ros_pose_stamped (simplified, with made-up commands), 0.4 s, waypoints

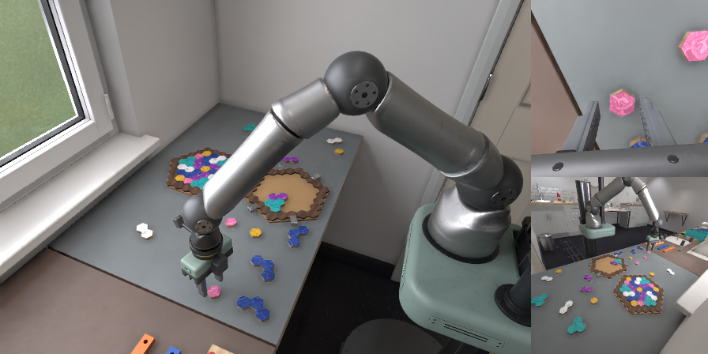R 539 291 38, 0 0 -100, -24 -97 0, 42. Base. Camera 241 708 748, 30 -73 -62, -92 -40 3
pose: {position: {x: 0.5387, y: 0.2909, z: 0.0383}, orientation: {x: -0.993, y: 0.121, z: 0.000, w: 0.000}}
gripper: {position: 0.0418}
base: {forward: 0.0000, left: 0.0000, turn_left: 0.000}

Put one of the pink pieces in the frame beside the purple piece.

pose: {position: {x: 0.5359, y: 0.2888, z: 0.0298}, orientation: {x: -0.983, y: 0.184, z: 0.000, w: 0.000}}
base: {forward: -0.0001, left: 0.0000, turn_left: 0.000}
